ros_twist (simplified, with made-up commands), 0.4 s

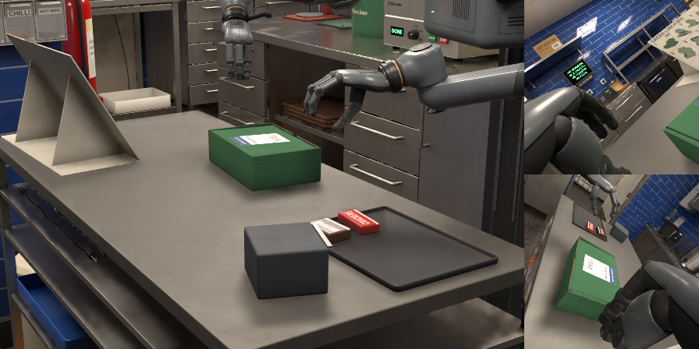R 551 -237 1017, 5 16 -99, 25 95 17, 0, tips 15 38 123, 24 51 125, 6 51 125, -13 53 121. L 521 211 1009, 56 -9 -82, -81 15 -57, 50, tips 16 -13 124, 27 -80 125, 6 -80 125, -16 -80 121. Base. Camera 1140 1725 1404, -29 -91 -30, -95 31 -1

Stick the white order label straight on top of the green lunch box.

right_twist: {linear: {x: -0.023, y: -0.050, z: 0.026}, angular: {x: 0.00, y: 0.00, z: 0.00}}
right_gripper: {position: 0.042}
right_thumb: {thumb_x: 0.003, thumb_y: -0.045, thumb_z: -0.001}
right_index: {index_x: 0.004, index_y: 0.041, index_z: -0.004}
right_middle: {middle_x: 0.000, middle_y: 0.047, middle_z: -0.002}
right_ring: {ring_x: -0.003, ring_y: 0.046, ring_z: -0.003}
left_twist: {linear: {x: 0.000, y: 0.000, z: 0.000}, angular: {x: 0.00, y: 0.00, z: 0.00}}
left_gripper: {position: 0.050}
left_thumb: {thumb_x: 0.000, thumb_y: 0.000, thumb_z: 0.000}
left_index: {index_x: 0.000, index_y: 0.000, index_z: 0.000}
left_middle: {middle_x: 0.000, middle_y: 0.000, middle_z: 0.000}
left_ring: {ring_x: 0.000, ring_y: 0.000, ring_z: 0.000}
cmd_vel: {linear: {x: 0.000, y: 0.000}, angular: {z: 0.000}}
